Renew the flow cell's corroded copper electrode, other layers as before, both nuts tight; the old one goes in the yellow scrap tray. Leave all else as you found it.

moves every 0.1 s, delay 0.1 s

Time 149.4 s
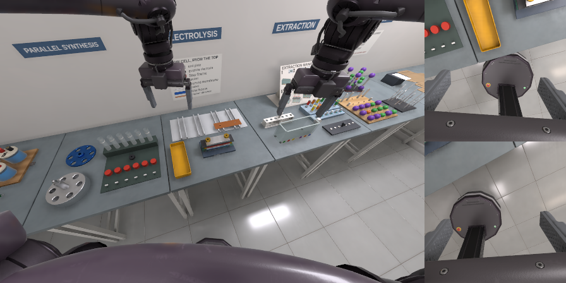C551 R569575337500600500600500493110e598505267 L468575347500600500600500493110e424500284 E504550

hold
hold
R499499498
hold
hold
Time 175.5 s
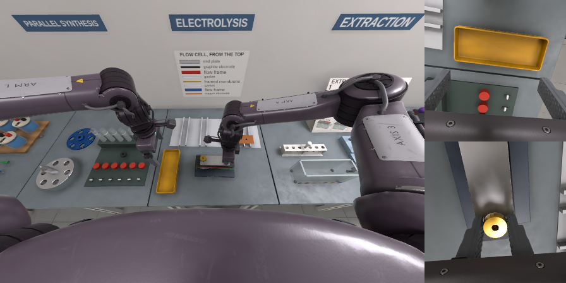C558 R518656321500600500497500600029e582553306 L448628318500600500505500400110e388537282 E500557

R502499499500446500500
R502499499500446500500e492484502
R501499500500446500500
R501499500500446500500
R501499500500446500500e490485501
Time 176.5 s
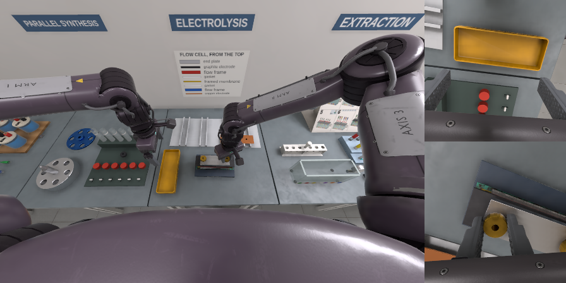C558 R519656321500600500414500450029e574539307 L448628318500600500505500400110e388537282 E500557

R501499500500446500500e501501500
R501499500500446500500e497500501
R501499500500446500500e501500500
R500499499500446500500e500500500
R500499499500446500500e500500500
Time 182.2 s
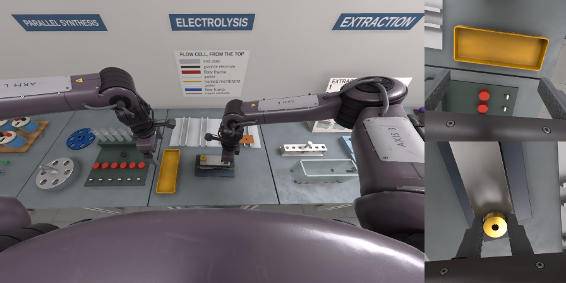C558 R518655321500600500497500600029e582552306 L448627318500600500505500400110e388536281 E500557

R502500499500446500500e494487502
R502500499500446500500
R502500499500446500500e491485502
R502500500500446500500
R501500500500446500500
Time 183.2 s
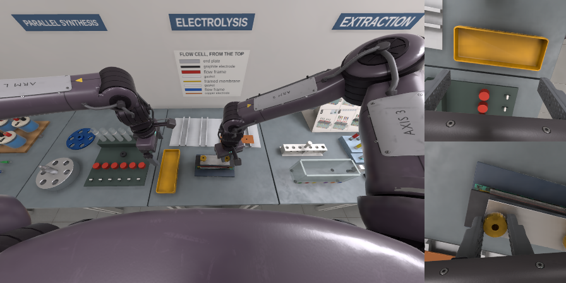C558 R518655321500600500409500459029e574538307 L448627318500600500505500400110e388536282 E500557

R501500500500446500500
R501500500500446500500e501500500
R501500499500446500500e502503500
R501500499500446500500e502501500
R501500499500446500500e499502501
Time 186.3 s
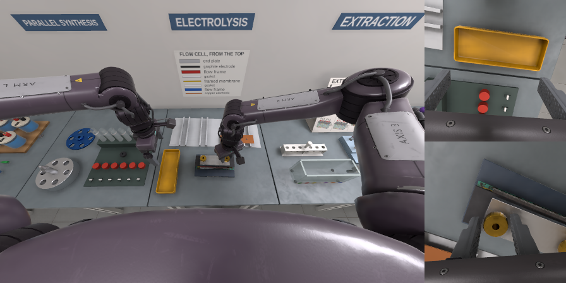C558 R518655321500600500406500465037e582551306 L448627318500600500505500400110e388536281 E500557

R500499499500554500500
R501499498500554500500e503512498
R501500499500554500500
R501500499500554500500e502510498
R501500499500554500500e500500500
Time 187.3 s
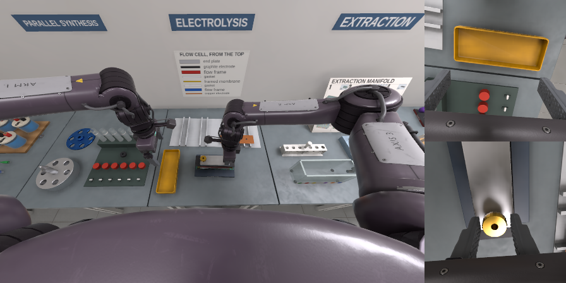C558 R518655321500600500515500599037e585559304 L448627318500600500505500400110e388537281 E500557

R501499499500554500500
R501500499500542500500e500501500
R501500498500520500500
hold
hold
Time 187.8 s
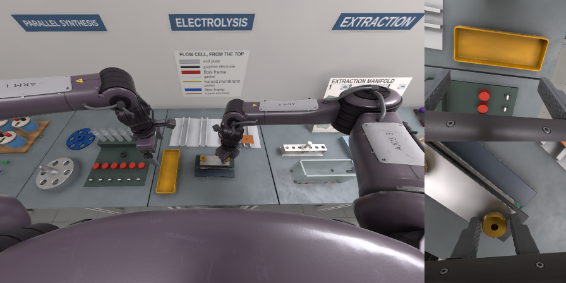C558 R518655321500600500575500566037e585559304 L448627318500600500505500400110e388536281 E500557

hold
R501500499500500500463
hold
hold
R501499499
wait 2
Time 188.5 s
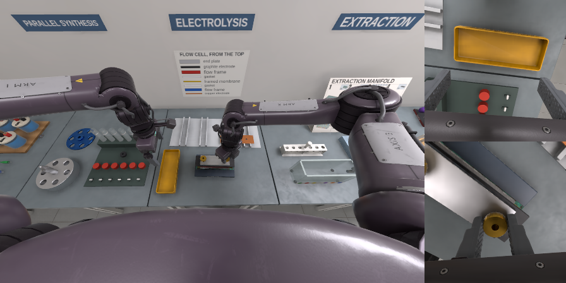C558 R518655321500600500575500567029e585559304 L448627318500600500505500400110e388536281 E500557

R501499499500487500500
R501499500500465500500
R501499500500451500500e495488503
R501499500500447500500
R501499500500446500500
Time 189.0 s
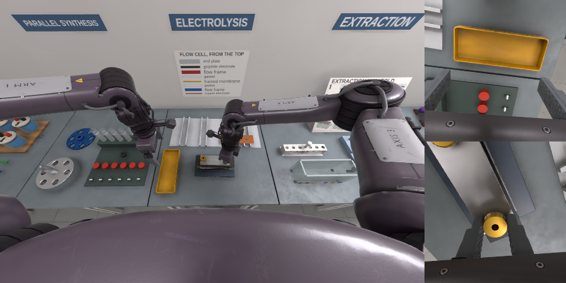C558 R518655321500600500529500596029e584556305 L448627318500600500505500400110e388536282 E500557

R501499500500446500500e493487502
R501499500500446500500
R501499500500446500500e494486502
R501499499500445500500
R501499499500446500500e491484502
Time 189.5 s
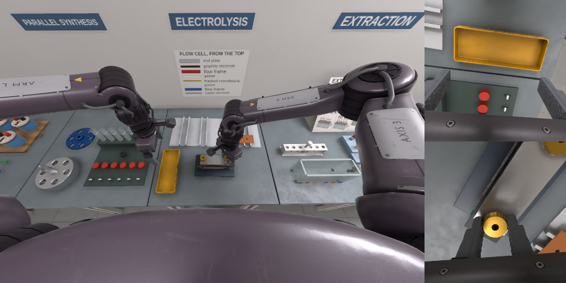C558 R518654321500600500432500573029e581548306 L448626318500600500505500400110e388536282 E500557

R501499499500446500500
R501499499500446500500
R501499499500446500500e490485501
R501499499500446500500
R501499499500446500500
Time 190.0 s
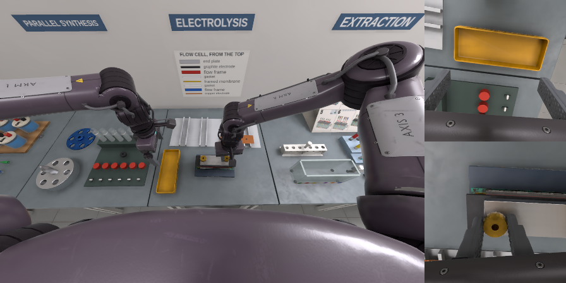C558 R518655321500600500402500478029e576541307 L448627318500600500505500400110e388537281 E500557

R501499499500446500500e495494500
R501499500500446500500e501501500
R501499500500446500500e500500500
R501499500500446500500e501500500
R501499500500446500500e501500500
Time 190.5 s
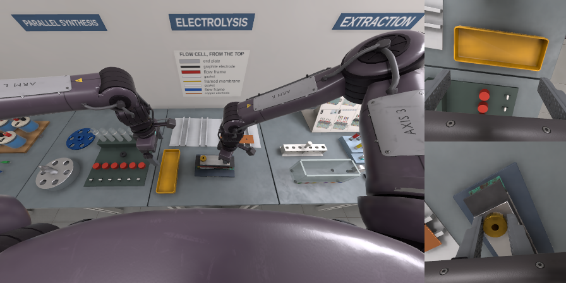C558 R518655321500600500469500405029e574537307 L448627318500600500505500400110e388536281 E500557

R501499500500446500500e498500501
R501499500500446500500e499503501
R501499500500446500500
R501499500500446500500
R501499500500458500500
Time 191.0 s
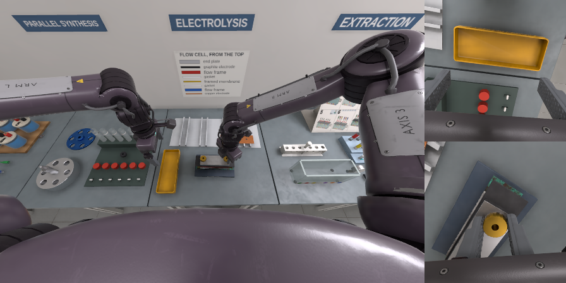C558 R518655321500600500573500432029e572536307 L448628318500600500505500400110e388537282 E500557

R501499500500480500500
hold
hold
R501499500500501500510
R501499500500501500508
hold
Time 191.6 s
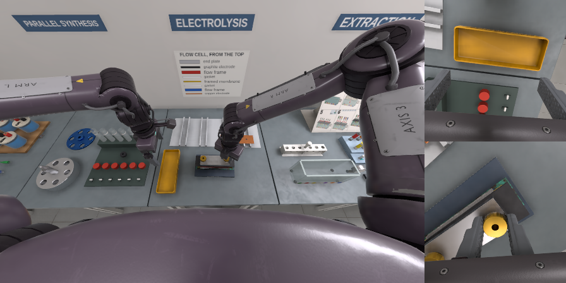C558 R518655321500600500584500446029e571534307 L448628318500600500505500400110e388537282 E500557

hold
hold
hold
R501500498500504500500
R501500498500523500500
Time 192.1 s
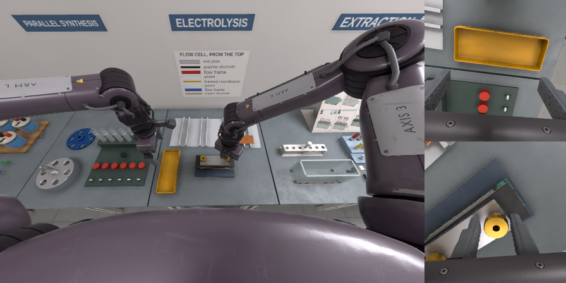C558 R518655321500600500584500445037e571534306 L448628318500600500505500400110e388537281 E500557

R501499498500543500500
R501499499500552500500
R501500499500554500500
R501500499500554500500
R501499499501554500500
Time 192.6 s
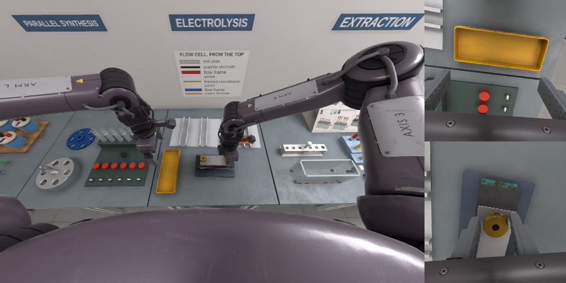C558 R518655321500600499514499401037e576541307 L448628318500600500505500400110e388537281 E500557

R501499499500554500500
R501500499500554500500
R501500499500554500500
R501499499500554500500e504512499 Le502500502
R501499499500554500500
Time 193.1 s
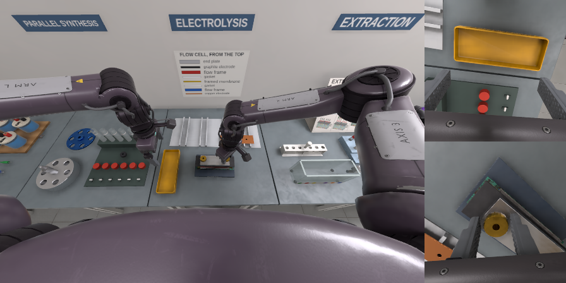C558 R519655321500600500422500438037e582550306 L448628318500600500505500400110e388536281 E500557

R500500498500554500500
R501500499500554500500
R501499499500554500500
R501499499500554500500e500510499
R500500499500554500500
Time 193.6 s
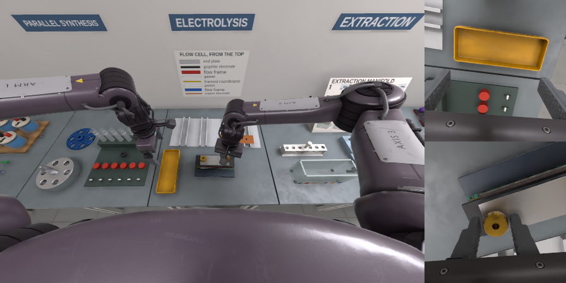C558 R518655321499600500407500536037e585557304 L448627318500600500505500400110e388536281 E500557

R500500499500554500500e497501501
R501500499500554500500
R501499499500554500500e497500501
R501499498500554500500e497500501
R500499499500553500500
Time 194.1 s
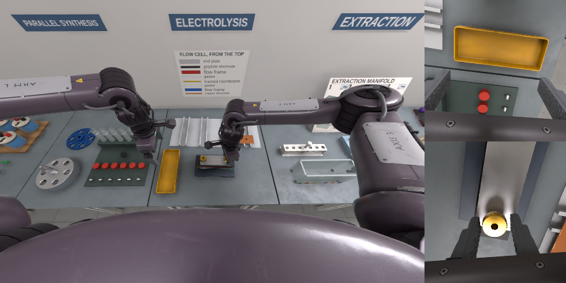C558 R519655321500600500494500600037e585559304 L448627318500600500505500400110e388536281 E500557

R501500499500554500500e500501500
R501500499500554500500e498498501
R500498499500550500500e497500501
R501499498500531500500
R501499499500511500500
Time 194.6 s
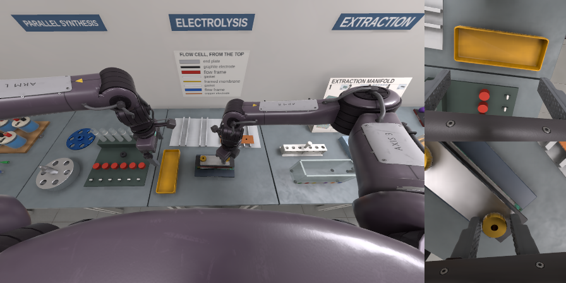C558 R518655321500600500572500570037e585560304 L448627318500600500505500400110e388536281 E500557

hold
hold
R501500499500499500463
hold
hold
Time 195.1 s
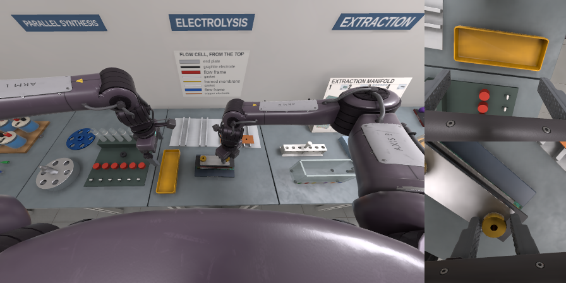C558 R519655321500600500574500567037e585560304 L448627318500600500505500400110e388536281 E500557

hold
R501499499
hold
R501499499500497500500
R501499499500478500500e497493502
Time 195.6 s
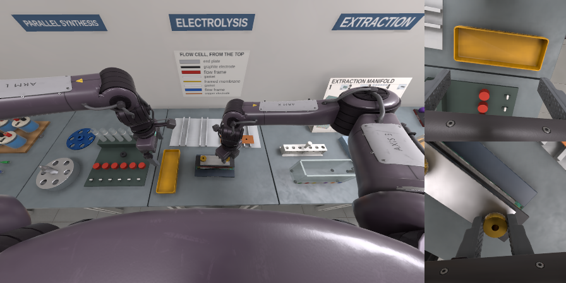C558 R518655321500600500574500568029e585560304 L448627318500600500505500400110e388536281 E500557

R501499499501456500500
R501499499500447500500
R501499499500446500500e494487503
R501499499500446500500
R501499499500446500500
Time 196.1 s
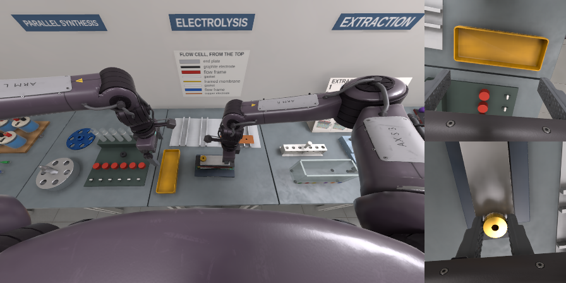C558 R518655321500600500497500600029e583555305 L448627318500600500505500400110e388536281 E500557

R501499499500446500500e495485503
R501499499500446500500
R501499499500446500500
R501499499500446500500e491485502
R501499499500446500500
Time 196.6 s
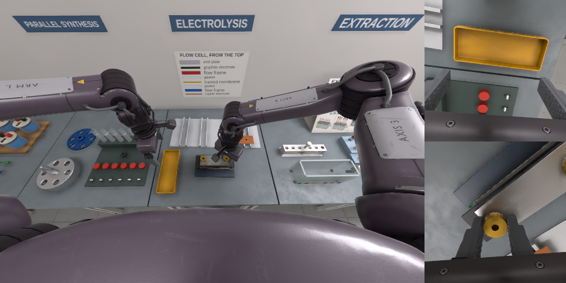C558 R518656321500600500413500549029e580548306 L448628318500600500505500400110e388537282 E500557

R501499499500446500500
R501499499500446500500e491484500
R501499499500446500500
R501499499500446500500e493491500
R501499499500446500500e496494500
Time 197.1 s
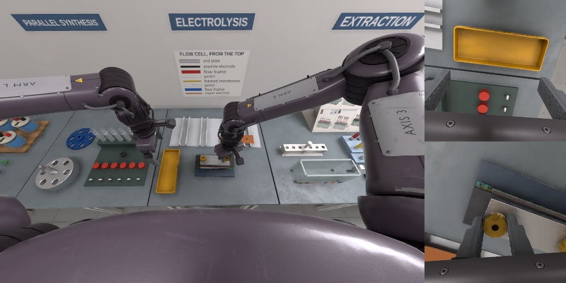C558 R518655321500600500414500450029e575538307 L448627318500600500505500400110e388536281 E500557

R501499499500446500500e500500500
R501499499500446500500e498502501
R501499499500446500500e498502501
R501499499500446500500e500501500
R501499499500446500500e498500500
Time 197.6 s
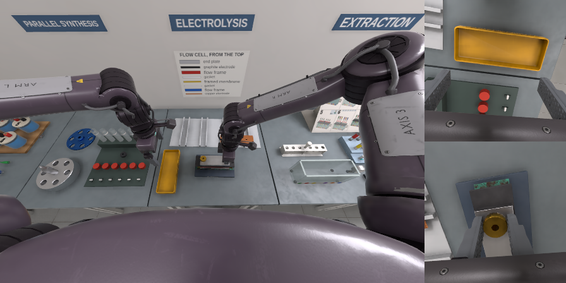C558 R518655321500600500500500400029e574538307 L448628318500600500505500400110e388536281 E500557

R501499499500446500500e498503501
R501499499500446500500
R501499499500450500500
R501497499500469500500
R501496499
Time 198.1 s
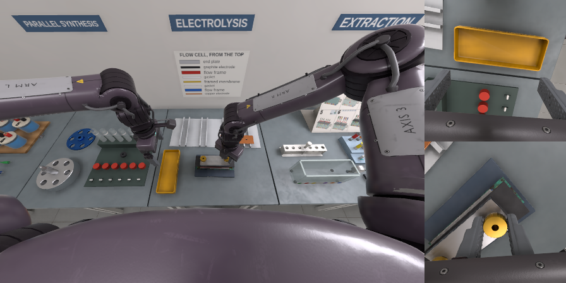C558 R518655321500600500582500443029e572536307 L448628318500600500505500400110e388536281 E500557

R501497499500499500500
hold
hold
hold
R501491499500501500500 L501501499500507500500
R502485499500504500500 L501503498500516500500e505493503
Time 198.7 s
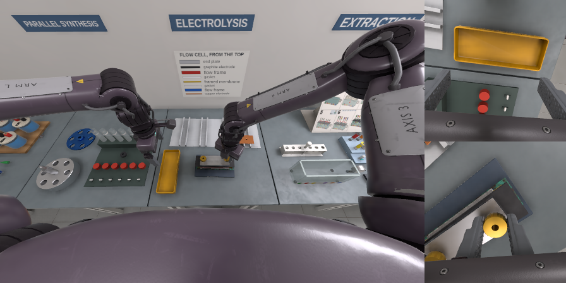C558 R519655321500600500584500446029e572534306 L448628318500600500505500400110e388536281 E500557

R505487501500510500500 L501504498500526500500
R508492502500517500500 L502505499500534500500
R511496503500526500500 L502507499500538500500e505498505
R514499504500533500500 L501508499500540500500e504499504
R516500506500537500500 L501507499501541500500e502503503
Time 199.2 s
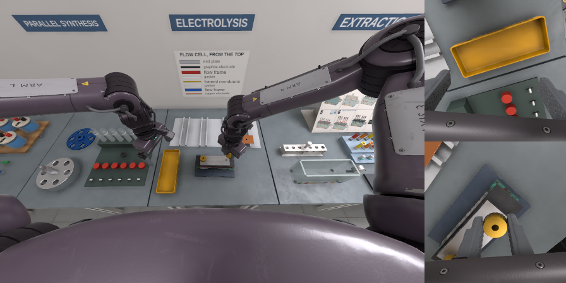C558 R521649322500600500567500425029e577533305 L448631318500600499454500411110e390534283 E500557

R516499506500539500500 L502508498501542500500
R516499505501539500500 L502508498500542500500
R516500505501539500500 L501508498500541500500
R516500505500539500500 L501507498500541500500e506496505
R516499505500539500500 L501507499500542500500
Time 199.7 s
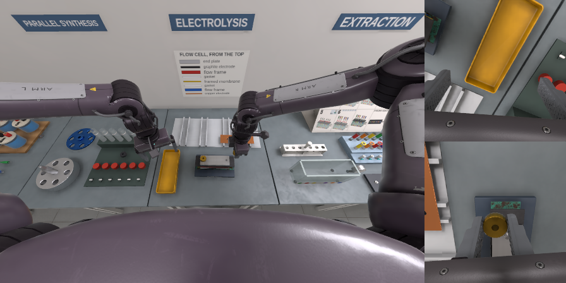C558 R530649326500600500499500400029e587538302 L448635317500600500404500471110e390535284 E500557

R516499505500539500500 L501507499501542500500
R515500505500538500500 L501508499501541500500e502507504
R514503505500535500500 L501508499500541500500e500513504
R512509504500530500500 L500508498500541500500
R509520503500523499500 L500508498500542500500e501505503
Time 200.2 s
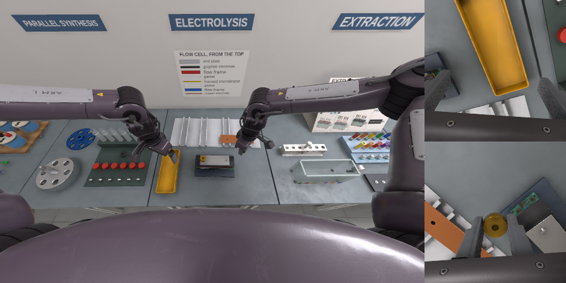C558 R538650329500600500432500426029e595543299 L449640317500600500412500548110e391536286 E500557

R506530501500515500500 L501508498500542500500e502509504
R503536500501507500500 L501508499500542500500e502508504
R501537499501502500500 L501507499500542500500e499510502
R500529499 L501507499500541500500
R500519499 L500508498500540500500
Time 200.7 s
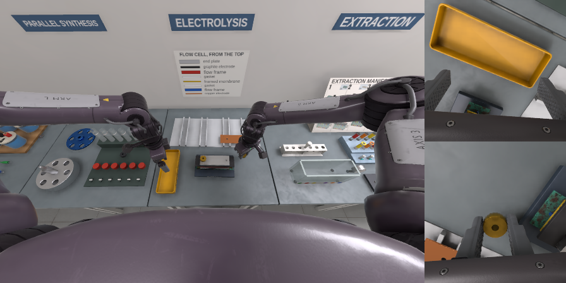C558 R541668330500600500416500446029e592555301 L449645317500600500482500598110e391541287 E500557

R500509499 L501507499500539500500e503505504
R501502498500500500500 L501506499500535500500e500509502
L501505498500526500500
L500503499500517500500
L500501499500509500500
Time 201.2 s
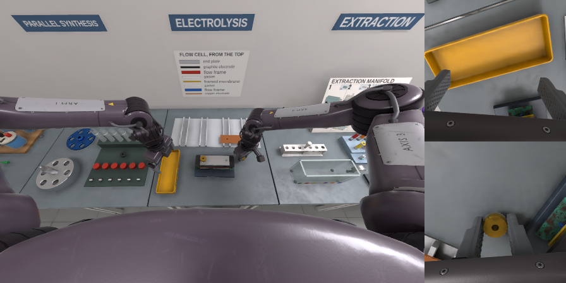C558 R541672330500600500416500446029e592556301 L449649317500600500540500592110e392544287 E500557

hold
hold
R500502500
R500506500
R500507499
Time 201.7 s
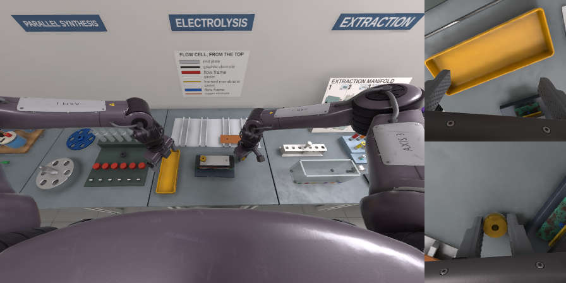C558 R541673331500600500416500446029e592557301 L449649317500600500547500588110e392544288 E500557

R500504499
R500502499
hold
hold
R500499499500500500517
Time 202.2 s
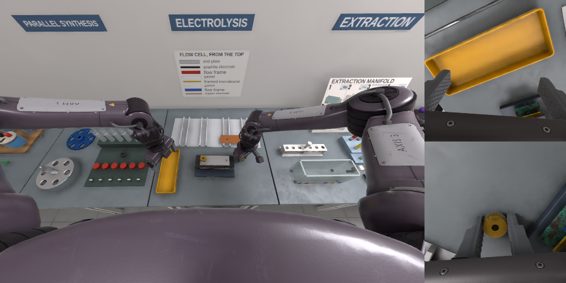C558 R541675331500600500416500446029e591558302 L449649317500600500547500588110e392544288 E500557

hold
hold
hold
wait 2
R501498499 L502499499500501500500
R501491499 L510499500500504500500
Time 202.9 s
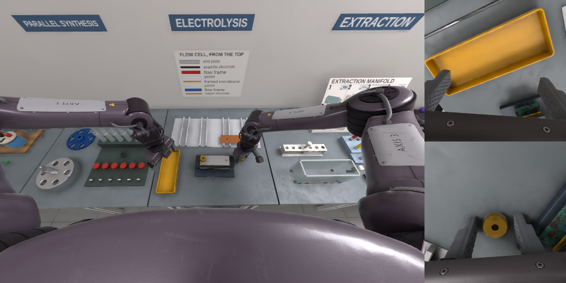C558 R541675331500600500416500446046e591558302 L449649317500600500547500588110e392544288 E500557

R501482499 L520499501500507500500
R501471499500501500500 L533498502500512500500
R501462498500502500500e508477497 L544497504500516500500
R502459497500506500500 L551497505501517500500
R504462496500511500500 L552497504501518500500
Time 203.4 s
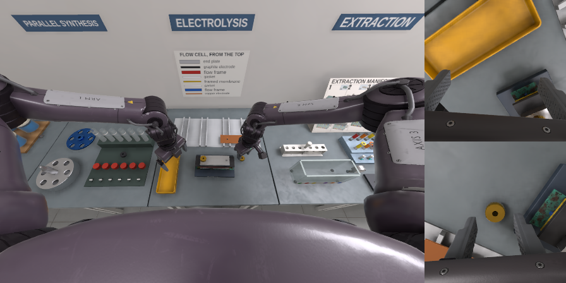C558 R541663331500600500415500447046e594551300 L463649319500600499562501579110e403544297 E500557

R506471494500519500500 L550497503500518500500
R508481492500526500500 L545498503500516500500
R510491491499532500500 L533498503500512499500e531498510
R511497490499537500500 L521498501500508499500
R510499490500538500500e511503492 L509499500
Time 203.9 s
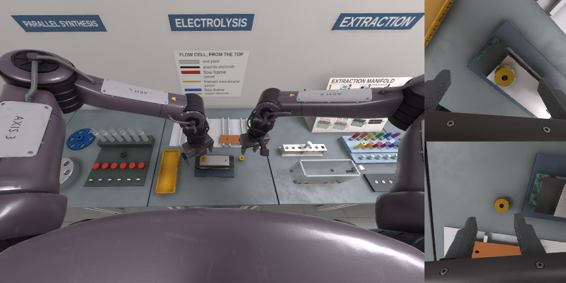C558 R545649327500600500400500493046e603547294 L489648321500600500584500555110e426543307 E500557

R510499490500538500500
R510499489500538500500 L498500499
R510500489500538499500 L499500499500501500500
R511500490500539499500
R511499490500539500500 L499499499
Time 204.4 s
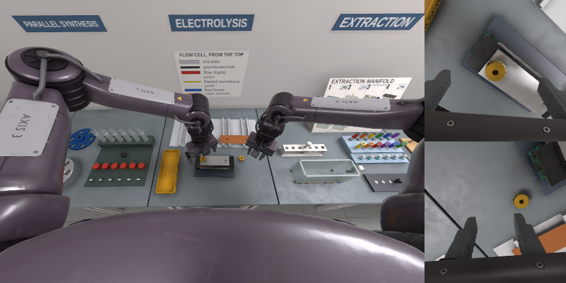C558 R551650322500600500417500556046e609549289 L491648321500600500585500553110e427543308 E500557

R511499489500538500500
R510499489500537500500e509502491
R510500490500535500500e508501491
R508499492500531500500
R506499493500523500500
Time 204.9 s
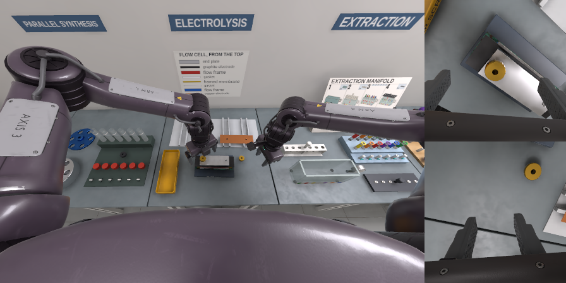C558 R557649317500600500474500597046e615551282 L490648321500600500585500553110e427543308 E500557

R504499495500515500500
R501499497500508500500
hold
hold
hold
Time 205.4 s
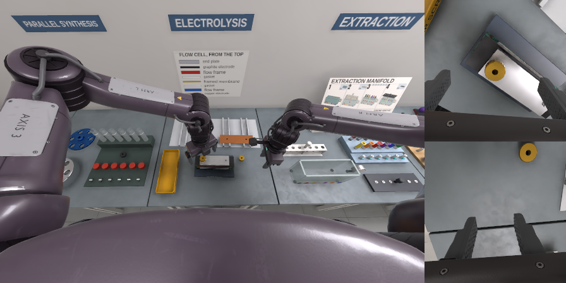C558 R559649315500600500500500600046e617552279 L490648321500600500585500553110e427543308 E500557

hold
R498499499 L498499499
L497500499
R498499499
hold
hold
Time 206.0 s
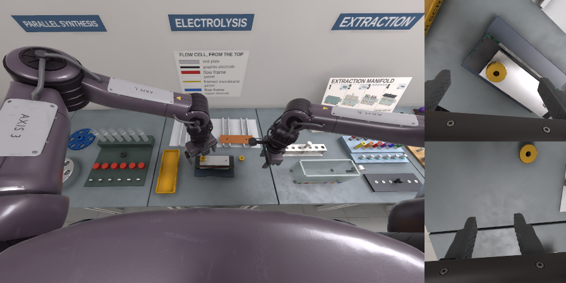C558 R559649315500600500500500600046e617552280 L490648321500600500585500553110e427543308 E500557

hold
L500508499500499500460
L500517500500499500460
L499519500500500500460
L499516500
L499509499501500500460
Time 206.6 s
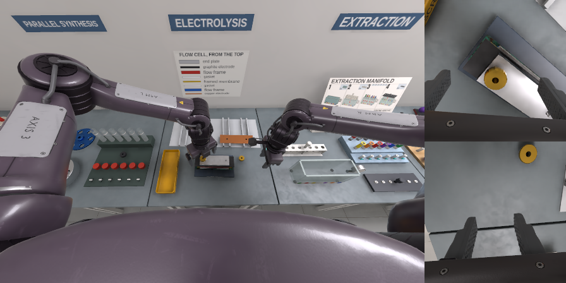C558 R559649315500600500500500600046e617552280 L490654322500600499584501554106e428546308 E500557

L499502499501500500460
L499499498500500499469
hold
L499499499500500500500
hold
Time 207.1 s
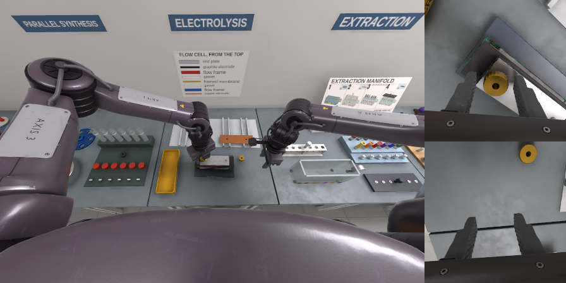C558 R559649315500600500500500600046e617552280 L490656322500600500584500553046e428548308 E500557

hold
L499500499500500500460
L499500499500500500460
L499499499500500500468
hold
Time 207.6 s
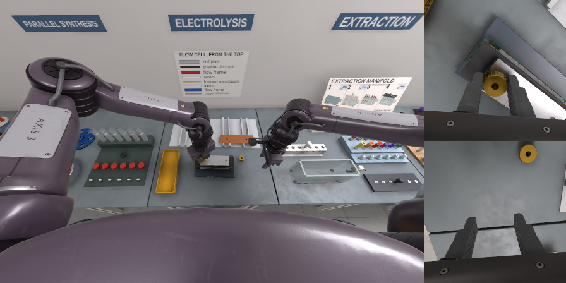C558 R559649315500600500500500600046e617552280 L490657322500600500585500553029e429548308 E500557

L499499499500488500500
L499499499500466500500
L499499499500451500500
L499499499500446500500
L499499499500446500500
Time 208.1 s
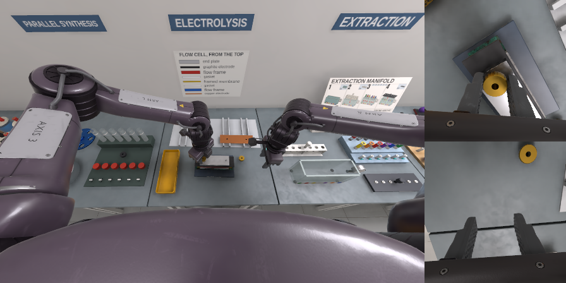C558 R559649315500600500500500600046e617552280 L490656322500600500553500585029e427552308 E500557

L499499499501446500500
L499499499501446500500
L499499499500446500500
L499499499500446500500e500509499
L499499500500446500500e500501500
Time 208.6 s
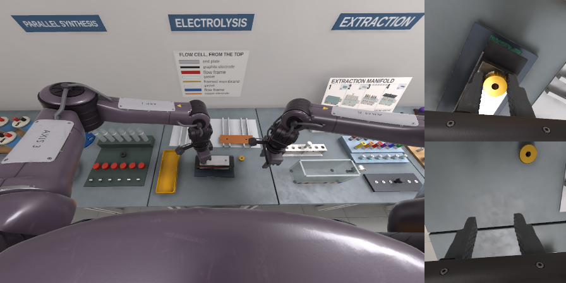C558 R559649315500600500500500600046e617552280 L490656322500600500454500589029e423560307 E500557

L499499500500446500500e500501500
L499499500500445500500e503499501
L499499500500445500500
L499499500500446500500e503498501
L499499500500446500500
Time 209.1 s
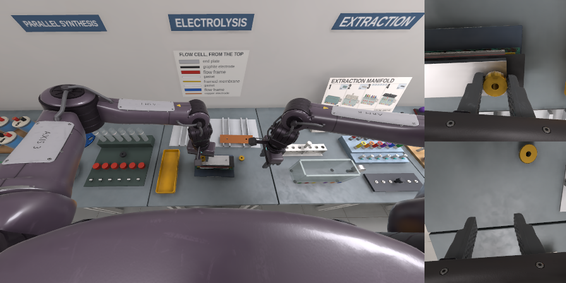C558 R559649316500600500500500600046e617552280 L490656322500600500400500505029e423561307 E500557

L499499500500446501500e503500501
L498499500500446501500e502498501
L498499500500446501500e502498501
L498499500500446501500e502497501
L498499500500446501500
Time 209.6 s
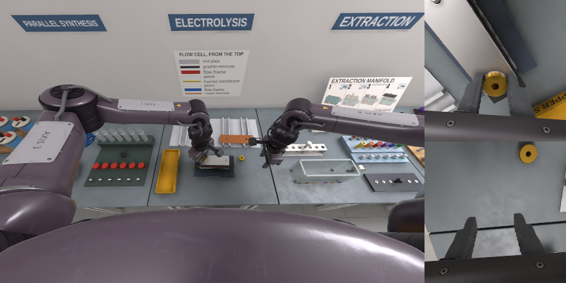C558 R559649316500600500500500600046e617552280 L490656322501600500445500417029e423560307 E500557

L498499499500446501500e503499501
L498499499500446500500e503498501
L498499499500446500500e502497501
L498499499500446500500
L498499499500446500500e503499501
